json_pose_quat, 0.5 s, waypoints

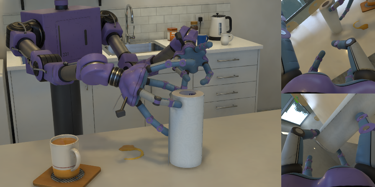R 989 -309 1233, 79 52 -31, -55 84 0, 85, tips 0 -51 179, 115 0 177, -1 53 179, -116 0 177. L 855 -46 1213, 65 -64 -41, -59 -76 26, 37, tips 0 29 179, 146 0 157, 0 -28 179, -145 0 159. Camera 1782 -1286 1633, -67 69 -29, 72 69 -2
{"right": {"position": [0.989, -0.309, 1.233], "rotation": [0.562, -0.232, 0.776, 0.167], "gripper": 0.085, "thumb": [0.000, -0.051, 0.179], "index": [0.115, 0.000, 0.177], "middle": [-0.001, 0.053, 0.179], "ring": [-0.116, 0.000, 0.177]}, "left": {"position": [0.855, -0.046, 1.213], "rotation": [0.279, 0.815, -0.204, 0.466], "gripper": 0.037, "thumb": [0.000, 0.029, 0.179], "index": [0.146, 0.000, 0.157], "middle": [0.000, -0.028, 0.179], "ring": [-0.145, 0.000, 0.159]}}

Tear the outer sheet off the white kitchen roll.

{"right": {"position": [1.000, -0.297, 1.233], "rotation": [0.580, -0.142, 0.796, 0.101], "gripper": 0.069, "thumb": [0.000, -0.017, 0.166], "middle": [0.000, 0.006, 0.158], "ring": [-0.117, 0.000, 0.177]}, "left": {"ring": [-0.147, 0.000, 0.157]}}
